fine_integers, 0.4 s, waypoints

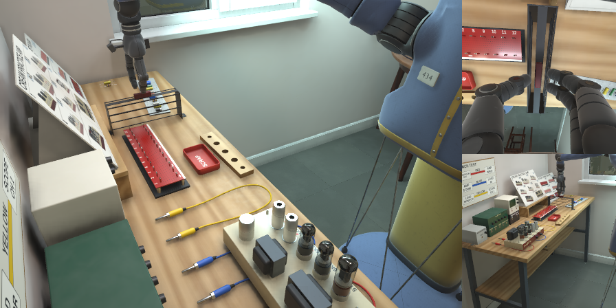R 860 -614 158, 1 0 -100, 4 -100 0, 29, tips 0 -26 176, 15 25 178, -15 25 178. Base. Camera 1053 538 632, -35 -75 -57, -90 43 -1
85951,-61408,15803,-31398,-607,-90,2881,0,-2634,17641,1517,2495,17813,-1517,2499,17807,0,0,0

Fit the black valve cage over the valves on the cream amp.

85982,-61209,15806,-31417,-595,-111,2914,0,-2661,17649,1517,2487,17818,-1517,2529,17816,2,-5,0
